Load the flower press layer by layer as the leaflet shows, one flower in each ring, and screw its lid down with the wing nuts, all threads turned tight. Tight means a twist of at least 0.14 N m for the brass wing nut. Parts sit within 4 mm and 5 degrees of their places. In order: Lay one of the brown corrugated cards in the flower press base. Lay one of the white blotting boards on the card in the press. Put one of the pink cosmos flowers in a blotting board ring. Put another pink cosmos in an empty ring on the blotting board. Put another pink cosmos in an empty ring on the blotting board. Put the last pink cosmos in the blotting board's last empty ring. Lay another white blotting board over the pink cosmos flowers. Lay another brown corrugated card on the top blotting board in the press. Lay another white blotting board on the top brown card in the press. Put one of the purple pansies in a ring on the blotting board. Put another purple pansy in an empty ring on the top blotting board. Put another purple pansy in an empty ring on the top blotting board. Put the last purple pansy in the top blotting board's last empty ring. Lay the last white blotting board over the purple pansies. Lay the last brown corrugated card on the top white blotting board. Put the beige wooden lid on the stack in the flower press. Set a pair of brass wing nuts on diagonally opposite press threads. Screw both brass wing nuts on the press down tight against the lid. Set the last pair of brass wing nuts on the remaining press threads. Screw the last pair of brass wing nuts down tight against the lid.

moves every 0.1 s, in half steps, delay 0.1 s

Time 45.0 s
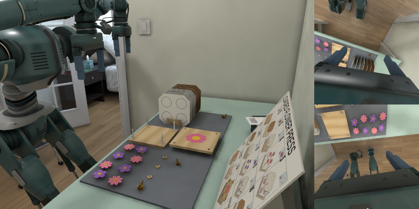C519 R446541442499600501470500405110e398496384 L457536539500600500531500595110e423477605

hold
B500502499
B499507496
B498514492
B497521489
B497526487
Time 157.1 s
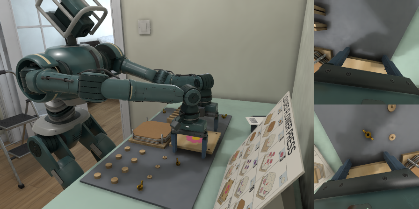C519 R524615435499600499409500542096e452544419 L544612476500600500590500457096e504570539

R506500511 L494498489
R505498513
R505492513 L494492489
R503468514 L494468489
R500444515 L489444489
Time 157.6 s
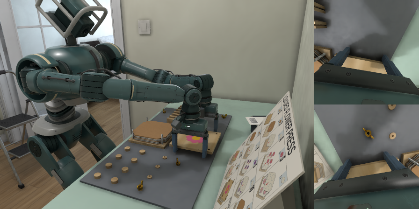C519 R525614435499600498409500542096e453544420 L544612476501600501591500458096e504570538

R487440521 L476440495497500501500
R471452529 L462450502e511490522
R457472536 L449470509e514496540
R448488541 L440488514e514498549
R444496542 L435498516e514498551
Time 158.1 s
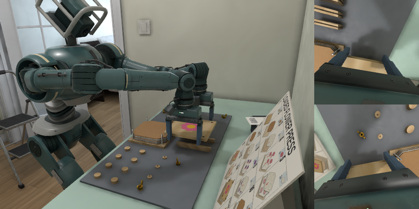C519 R519603438499600498409500542096e449536414 L538600479501600501591500458096e507567543

R444498542 L435498516e512492548
R445498540503498499500 L436498514e511484546
R444498542 L436496514496500500500e511478541
R444500542 L435498516e509476541
R444500542 L433498516e509468536
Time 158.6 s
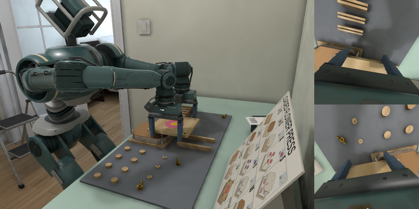C519 R503603445500600498409501542096e441533406 L522601486501600501591500457096e511564557

R444498542 L433498516e506476528
R445498540 L436498514e502490520
R452498538 L441498512
R459498535 L449498509
R477496525 L467496501
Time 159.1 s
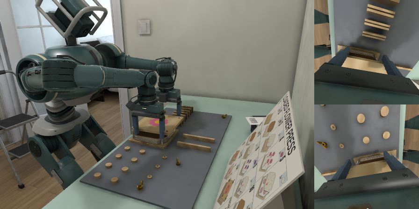C519 R487604452499600498409500542096e435531402 L506601493501600502591500458096e512559566

R495496517
hold
L494498489
R503498514 L494498489495500502500
R501500513503498499500e506492507 L492504488
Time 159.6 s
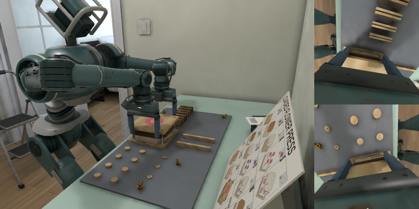C519 R484604454499600498409500542096e434531401 L503601495501600502591500458096e512560567

R501504513500498500500 L489510489494498504500
R503506514 L491512490
R505508515503498499500 L494510489
R504512512 L494512489495500502500
R503516514 L494514489
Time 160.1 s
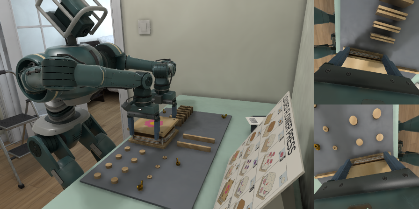C519 R484606454498600497409499541096e436530402 L502604495499600501591501458096e511561568

R503518514 L494516489
R505516513 L494516489
R505508513 L495510487
hold
hold
R499500502 L498500499
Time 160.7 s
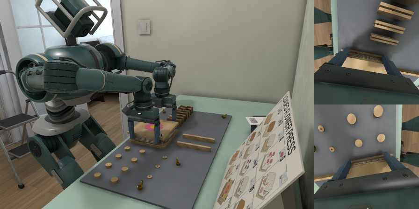C519 R483610454498600497409499541096e436532402 L502608495499600500591501458096e511563569

R494496489503498499460 L504496512497498501460
R493482465503498499460 L505482524499492502460
R498472443503500499460 L504472532499486502460
R501480420500500500460 L504480547500478500460
R503492404500500500460 L505492561501468498460
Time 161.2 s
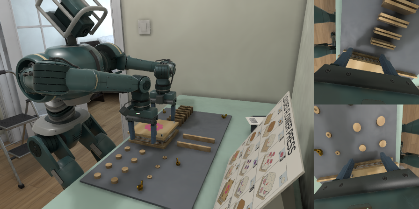C519 R483606447499600499409499541073e430532398 L503605499498600499593501463076e511562574

R502500397500500500460 L503498566500464500460
R502504395500500500465e452504476 L503500566500466500462
R502506397 L505502567502466501500
R503506398501500498500 L505500567502464501500
R502510397 L503502566502464501500e473488565
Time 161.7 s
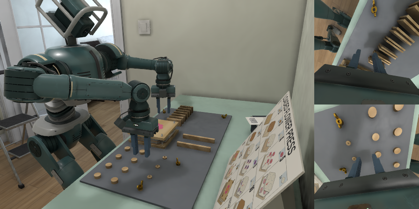C519 R483606419499600499409500541028e416534390 L504604517499600499600501494031e507562592

R501510399 L503506566502466501500e470486563
R503510410500500500500 L503510566502466501500e465486568
R502508427 L504512564500466500500
R500504459 L503514562500466500500
L503514555502470501500
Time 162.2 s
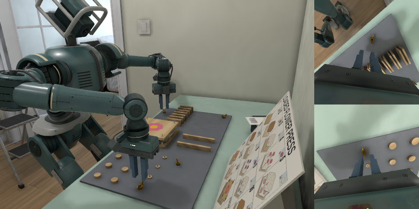C519 R484609394499600500409500540020e411537387 L505606535499600499596501528020e498558610

R501500498 L501508533502482501500
R502500501500500500500
L500500500
R500500500
R500502500 L500502500500502500500
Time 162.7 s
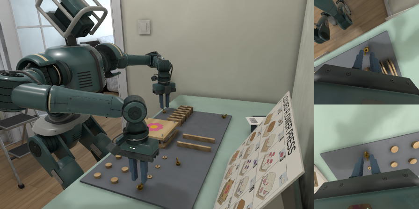C519 R484609392500600500409500540020e410537387 L505608543499600499591501541020e493557617

R500510500500502500500 L498508499500510500500
R501518498500504500500 L497514501500518500500
R501520498500504500500 L497518501500514500500
R500518500 L498520499
L498514499
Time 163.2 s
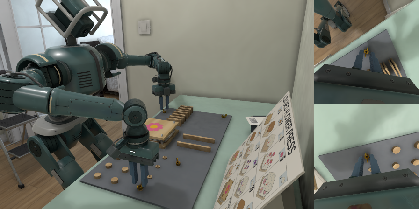C519 R484612392500600500409500542020e411539387 L505610543499600500594501533020e492558617

hold
hold
R500500500500500500480 L500498500500500500480
hold
hold
